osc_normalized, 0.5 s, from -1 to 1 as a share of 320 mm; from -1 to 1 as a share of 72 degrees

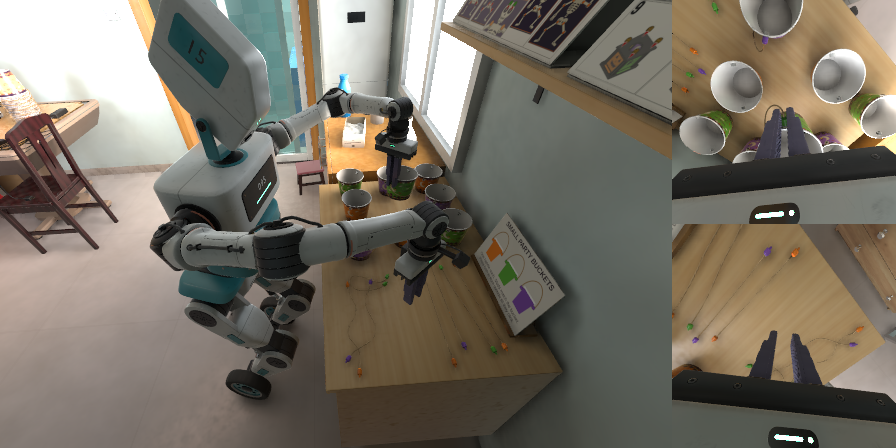R 581 -139 138, 1 0 -100, -59 -80 0, 24. L 491 284 196, 0 0 -100, -90 43 0, 10. Base. Camera 507 -621 799, -18 72 -67, 98 21 -4

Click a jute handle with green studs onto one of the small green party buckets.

[0.000, 0.000, 0.000, 0.000, 0.000, 0.000, 0.63, 0.000, 0.015, -0.281, 0.001, 0.004, 0.016, 1.00, 0.000, 0.000, 0.000]
